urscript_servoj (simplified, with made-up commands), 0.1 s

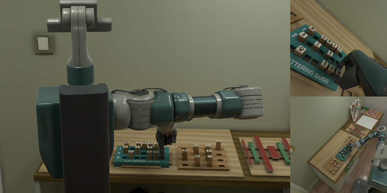R joints 92 89 -117 132 -145 58 -104, 416 -316 54, 0 -1 -100, 97 -24 0, 5, tips 15 32 124, 16 60 125, 7 45 62, -10 43 56, -22 41 51. Torso joints 662. Base. Camera -1240 45 830, 94 -17 -31, -17 -98 0
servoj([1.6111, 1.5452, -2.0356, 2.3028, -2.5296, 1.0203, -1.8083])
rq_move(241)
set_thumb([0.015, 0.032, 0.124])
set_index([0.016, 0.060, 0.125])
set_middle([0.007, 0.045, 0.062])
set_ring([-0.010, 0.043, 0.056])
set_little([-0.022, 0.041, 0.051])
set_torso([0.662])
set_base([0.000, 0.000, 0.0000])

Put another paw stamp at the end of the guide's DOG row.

servoj([1.6039, 1.5424, -2.0394, 2.3003, -2.5419, 1.0146, -1.7994])
rq_move(255)
set_thumb([0.017, 0.045, 0.120])
set_index([0.017, 0.047, 0.120])
set_ring([-0.011, 0.043, 0.056])
set_little([-0.021, 0.041, 0.052])
